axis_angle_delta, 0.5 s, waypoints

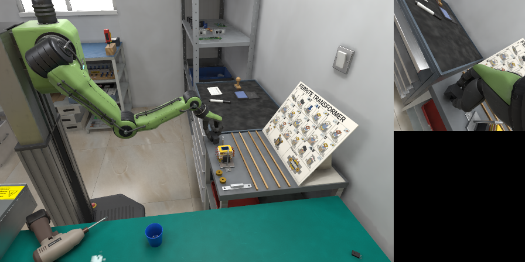R 627 -127 886, 3 -18 -98, 94 35 -4, 20, tips 15 29 124, 25 63 126, 5 65 125, -10 35 65. Base. Camera 333 -1028 1519, 20 82 -54, 97 -24 -1

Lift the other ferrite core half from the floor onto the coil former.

position: 0.0 0.0 -0.7; rotation: -0.47 0.30 0.83 0.6; gripper: 0.5; thumb: 0.4 3.1 -1.2; index: -0.3 -1.5 -0.5; middle: 0.0 -1.4 -0.7; ring: 0.0 0.0 0.0
base: 0.0 0.0 0.0
